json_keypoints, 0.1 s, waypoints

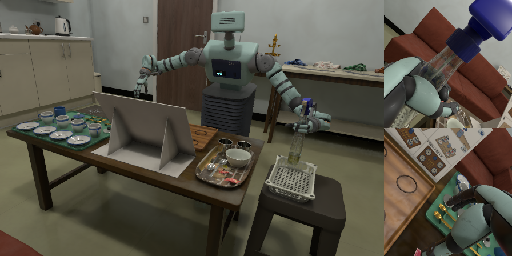R 547 -387 171, 0 0 -100, 100 0 0, 75, tips 13 -5 104, 17 83 105, 3 83 105. L 693 417 192, 38 -93 -1, -93 -38 5, 0, tips 6 -26 104, 17 -26 71, 6 -27 65. Base. Camera 1665 389 497, -87 -35 -36, -40 92 6
{"right": {"points": [547.5, -386.4, 291.1, 499.6, -386.4, 171.2, 594.9, -386.7, 171.0], "thumb": [13.2, -4.5, 104.3], "index": [17.4, 83.5, 105.2], "middle": [3.1, 83.4, 105.1]}, "left": {"points": [648.1, 527.7, 192.5, 684.0, 412.8, 192.3, 702.5, 420.3, 191.4], "thumb": [6.3, -26.1, 104.0], "index": [16.9, -26.1, 71.4], "middle": [5.5, -26.6, 65.2]}, "base": [0.0, 0.0, 0.000]}

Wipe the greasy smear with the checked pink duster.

{"right": {"points": [547.5, -386.2, 291.4, 499.5, -386.0, 171.5, 595.1, -386.3, 171.3], "thumb": [13.2, -4.2, 103.9], "index": [17.4, 83.4, 105.3], "middle": [3.1, 83.5, 104.6]}, "left": {"points": [648.1, 527.3, 154.0, 684.3, 412.4, 153.2, 702.7, 420.0, 152.3], "thumb": [6.8, -28.6, 104.1], "index": [16.3, -25.0, 71.1], "middle": [5.6, -26.8, 60.4]}, "base": [0.4, 0.6, 0.000]}
